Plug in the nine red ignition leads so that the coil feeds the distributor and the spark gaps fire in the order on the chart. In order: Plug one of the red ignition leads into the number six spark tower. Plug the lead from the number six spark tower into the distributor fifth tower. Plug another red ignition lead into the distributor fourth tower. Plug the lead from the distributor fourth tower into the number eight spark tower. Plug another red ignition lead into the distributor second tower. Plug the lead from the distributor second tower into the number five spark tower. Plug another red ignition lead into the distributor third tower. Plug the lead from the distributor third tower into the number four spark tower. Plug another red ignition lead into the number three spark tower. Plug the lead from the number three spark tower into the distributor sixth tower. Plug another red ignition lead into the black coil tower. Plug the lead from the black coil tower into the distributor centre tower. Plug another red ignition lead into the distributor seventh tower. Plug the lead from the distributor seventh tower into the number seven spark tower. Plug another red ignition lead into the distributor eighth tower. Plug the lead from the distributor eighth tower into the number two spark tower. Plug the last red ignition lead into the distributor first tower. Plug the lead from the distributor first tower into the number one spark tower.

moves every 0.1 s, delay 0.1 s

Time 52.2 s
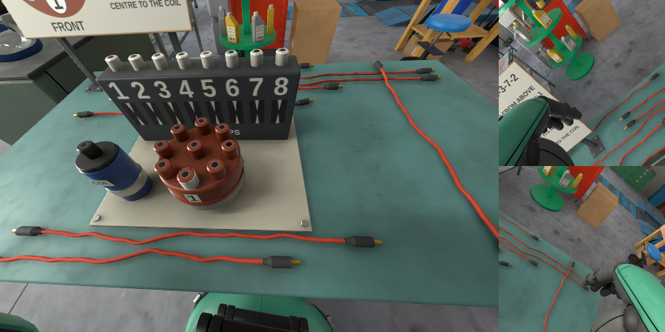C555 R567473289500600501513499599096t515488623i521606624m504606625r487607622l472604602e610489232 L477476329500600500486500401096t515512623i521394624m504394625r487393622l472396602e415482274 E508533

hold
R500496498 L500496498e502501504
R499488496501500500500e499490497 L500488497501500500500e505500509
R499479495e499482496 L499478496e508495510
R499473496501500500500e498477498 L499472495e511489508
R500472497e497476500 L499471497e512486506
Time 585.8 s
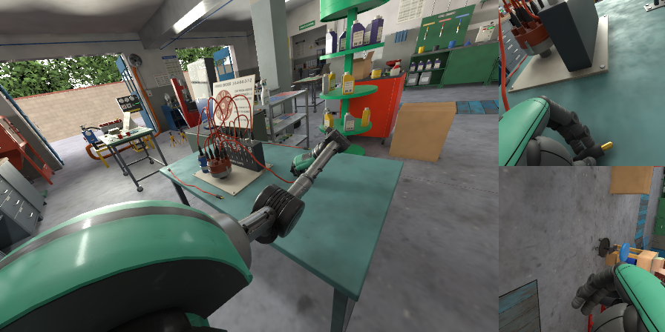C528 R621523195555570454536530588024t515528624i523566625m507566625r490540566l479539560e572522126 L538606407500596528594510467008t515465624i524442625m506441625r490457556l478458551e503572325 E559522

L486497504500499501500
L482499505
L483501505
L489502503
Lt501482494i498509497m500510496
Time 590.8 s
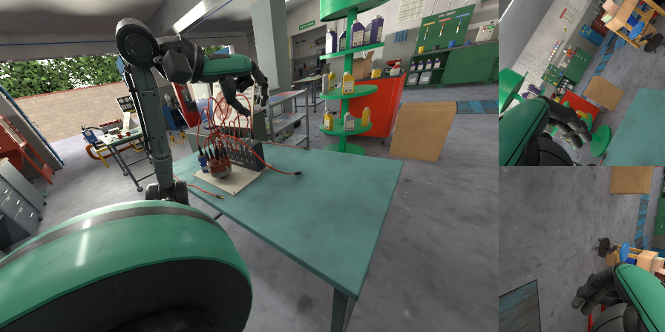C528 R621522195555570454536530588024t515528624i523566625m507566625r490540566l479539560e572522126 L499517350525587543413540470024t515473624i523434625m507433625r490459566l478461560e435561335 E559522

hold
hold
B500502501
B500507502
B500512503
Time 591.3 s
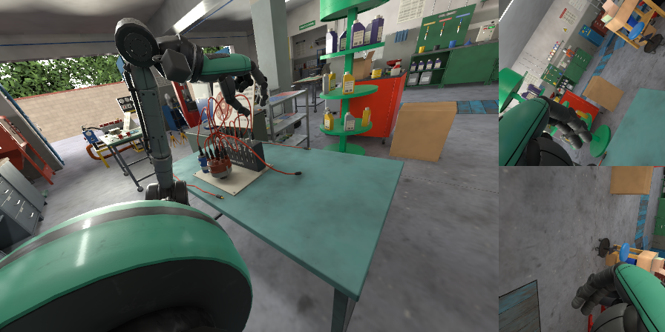C528 R621523195554570454536530588024t515528624i523566625m507566625r490540566l479539560e572522126 L498516350525587543413540470024t515473624i523434625m507433625r490459566l478461560e435560335 E559522

L499501503500500500500 B500517504
L499501502 B500522506
B500527507
B500531508
B500536509
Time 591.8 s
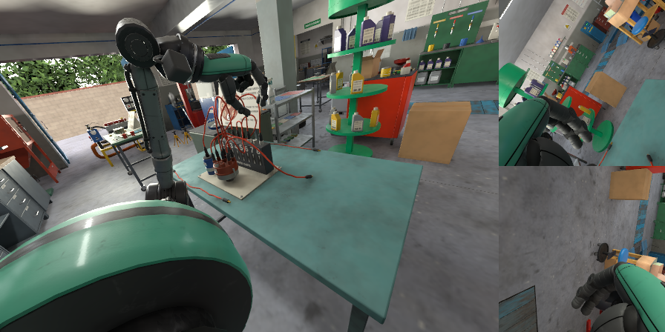C528 R621523195554570454536530588024t515528624i523566625m507566625r490540566l479539560e573522125 L499517350525587543413540470024t515473624i523434625m507433625r490459566l478461560e436560334 E559522

B500540510
B500544512
B500548513
B500552513
B500555514
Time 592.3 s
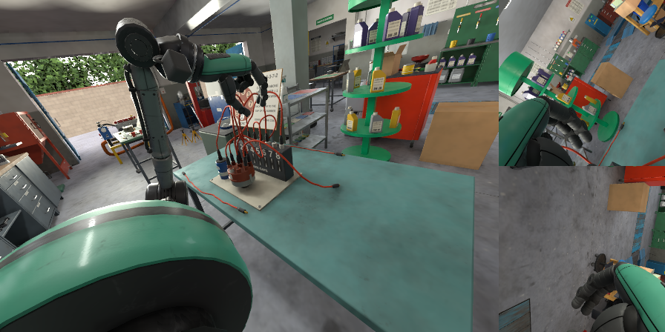C528 R621523195554570454536530588024t515528624i523566625m507566625r490540566l479539560e572522126 L499517350525587543413540470024t515473624i523434625m507433625r490459566l478461560e435560335 E559522

B500557515
B500560516
B500562516
B500564517
B500566517
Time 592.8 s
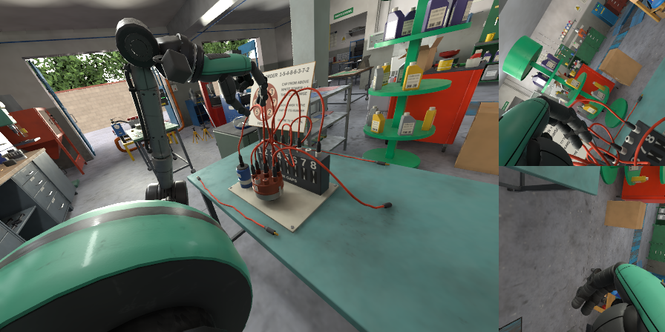C528 R621522195554570454536530588024t515528624i523566625m507566625r490540566l479539560e573522123 L499517350525587543413540470024t515473624i523434625m507433625r490459566l478461560e438560332 E559522

B499567518
B499568518
B500568518
B500568517
B500567517
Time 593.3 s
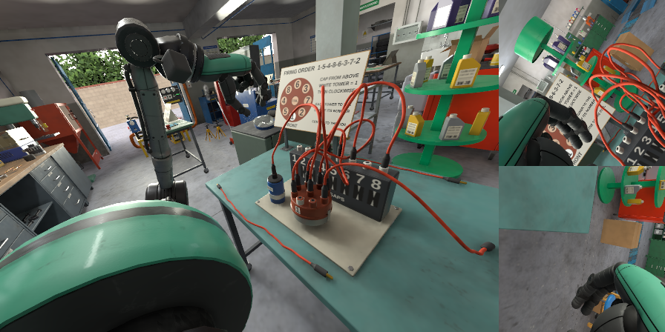C528 R621522195555570454536530588024t515528624i523566625m507566625r490540566l479539560e574522122 L499517350525587543413540470024t515473624i523434625m507433625r490459566l478461560e438560332 E559522

B500567517
B499566518
B499564517
B500562516
B500559515
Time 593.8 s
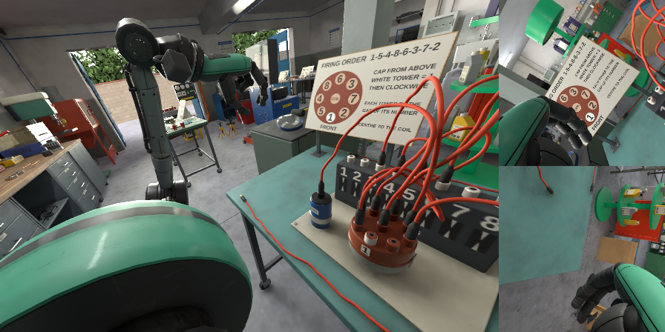C528 R621522195555570454536530588024t515528624i523566625m507566625r490540566l479539560e574522122 L499517350525587543413540470024t515473624i523434625m507433625r490459566l478461560e438560332 E559522

B500557515
L500499499 B500554514
B500551513
B500547513
B500543512
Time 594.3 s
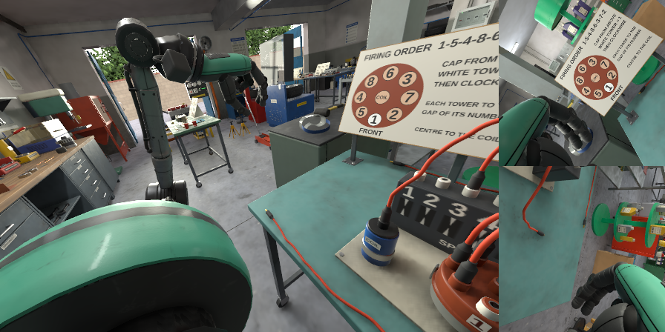C528 R621522195555570454536530588024t515528624i523566625m507566625r490540566l479539560e573522123 L498517350525587543413540470024t515473624i523434625m507433625r490459566l478461560e437560333 E559522

B500539510
B500535509
B500531508
B500526507
B500521505
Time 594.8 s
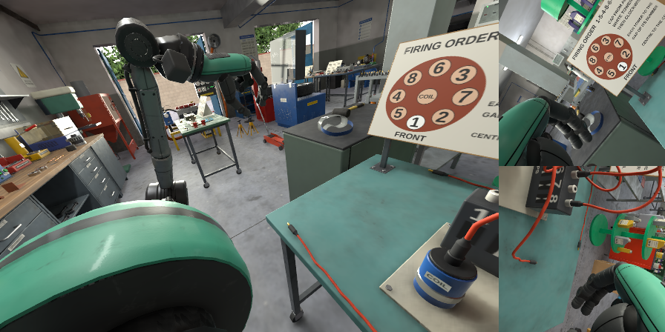C528 R621522195555570454536530588024t515528624i523566625m507566625r490540566l479539560e573522124 L498517350525587543413540470024t515473624i523434625m507433625r490459566l478461560e436560333 E559522

B500516504
B500511503
B500506502
hold
hold
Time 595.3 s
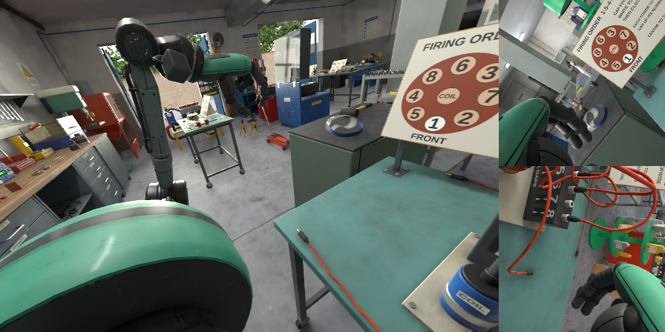C528 R621522195555570454536530588024t515528624i523566625m507566625r490540566l479539560e573522126 L498517350525587543413540470024t515473624i523434625m507433625r490459566l478461560e435560334 E559522

hold
hold
hold
E499500
E487500
